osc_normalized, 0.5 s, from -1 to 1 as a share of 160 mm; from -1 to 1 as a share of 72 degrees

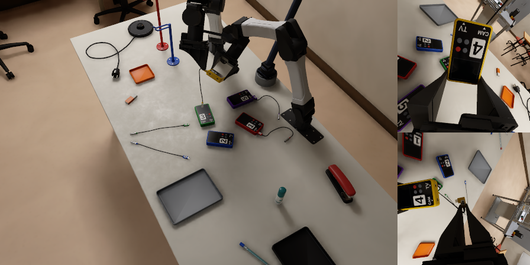R 377 25 305, 41 39 -82, 61 55 57, 10. L 275 -17 180, 83 19 -52, 39 -87 30, 65. Camera 931 793 1178, -33 -49 -80, -82 58 -1

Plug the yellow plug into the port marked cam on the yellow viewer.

[0.067, -0.004, 0.040, 0.081, 0.064, -0.086, 1.00, -0.067, 0.107, 0.085, 0.090, 0.057, -0.080, -0.45]
